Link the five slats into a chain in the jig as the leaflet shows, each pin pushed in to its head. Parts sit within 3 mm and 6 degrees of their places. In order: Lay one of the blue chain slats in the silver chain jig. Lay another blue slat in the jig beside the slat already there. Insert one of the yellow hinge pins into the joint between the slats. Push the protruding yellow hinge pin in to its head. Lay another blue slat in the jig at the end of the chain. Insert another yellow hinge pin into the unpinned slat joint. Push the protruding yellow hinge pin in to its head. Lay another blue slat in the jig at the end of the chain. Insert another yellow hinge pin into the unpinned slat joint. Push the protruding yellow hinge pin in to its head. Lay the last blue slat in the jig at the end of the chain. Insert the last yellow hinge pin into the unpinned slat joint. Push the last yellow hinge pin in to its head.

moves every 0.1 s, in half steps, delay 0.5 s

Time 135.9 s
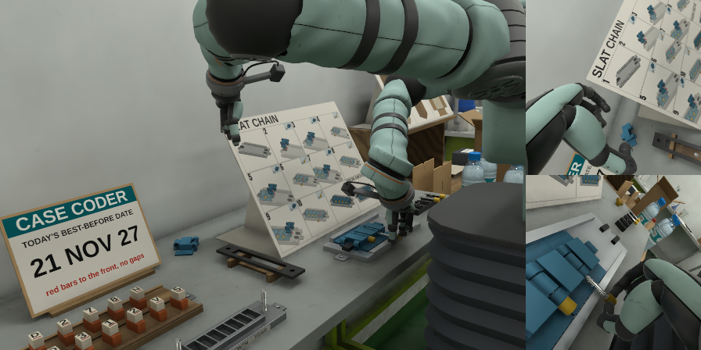C515 R563598471498600502565500576002t515527590i516546592m506538553e576523510 L483541458500600500523500403033t513492592i513430592m505464562e498492363

R496496504
R496496508
R494496510
R494498508
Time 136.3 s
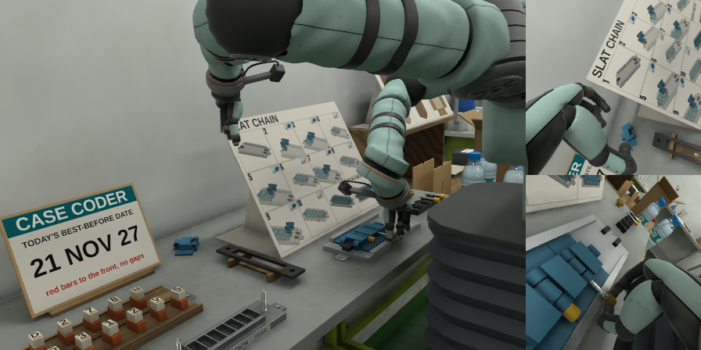C515 R562597472499600501566500575002t515527590i516546592m506538553e576523511 L483541458500600500523500403033t513492592i513430592m505464562e498492363

R498498504
hold
Rt500505499i501494496
hold
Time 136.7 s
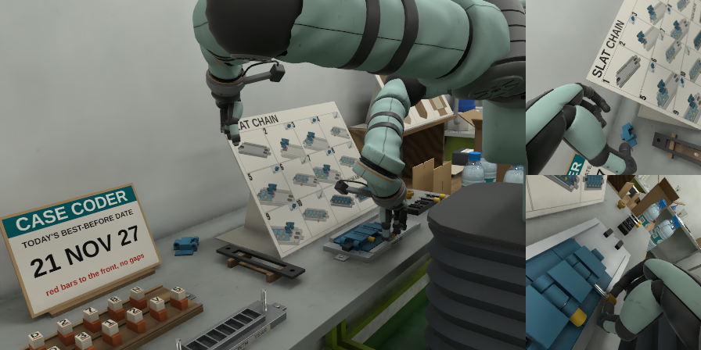C515 R560597473499600501566500575002t515527590i516546592m506538553e576522511 L483541458500600500523500403033t513492592i513430592m505464562e498492363

Rt500504499i501495497
R500496500t500502499i500498499
R498496500t501500499i500501500
R500498500t501499499i500502500
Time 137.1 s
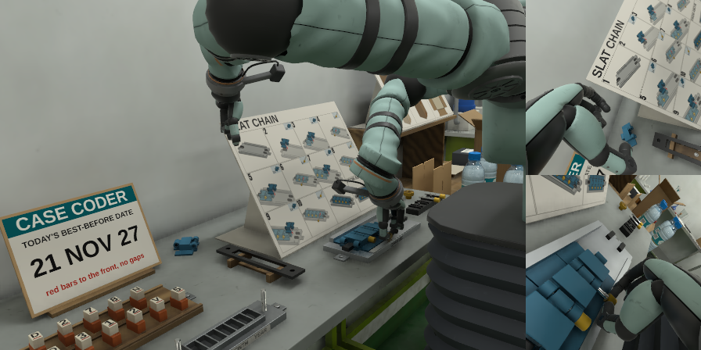C515 R559597474499600501566500575002t515527590i516546592m506538553e576523511 L483541458500600500523500403033t513492592i513430592m505464562e498492363

Rt500498499i500502500
Rt500497500i500502500
R504496498t499494501i499507500m500500501
R508496496t499496501i499507500m500499505
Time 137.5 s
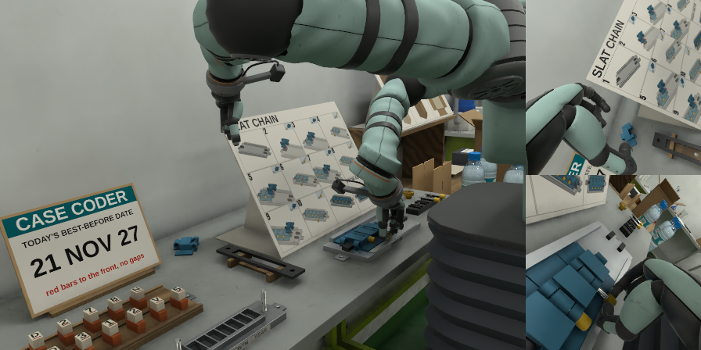C515 R559597474499600501566500575003t514526591i516546591m506538553e576522511 L483541458500600500523500403033t513492592i513430592m505464562e498492363

R512498492t500499500
R516498490t500502500m500500505
R520496492t500503500m500500505
R520496504m500500505
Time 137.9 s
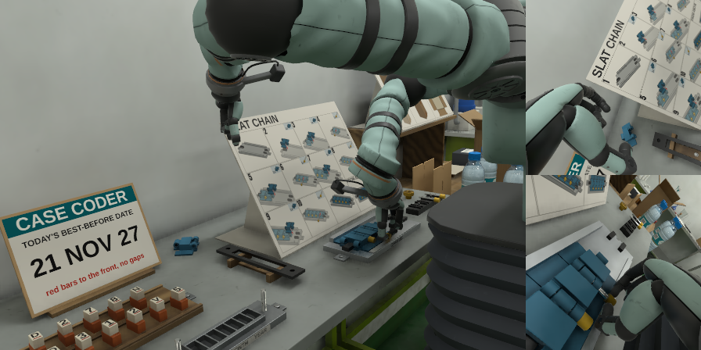C515 R559597474499600501566500575007t515523590i515549592m506538553e576523511 L483541458500600500523500403033t513492592i513430592m505464562e498492363

R518498514
R512498516
R504498514
R498498512
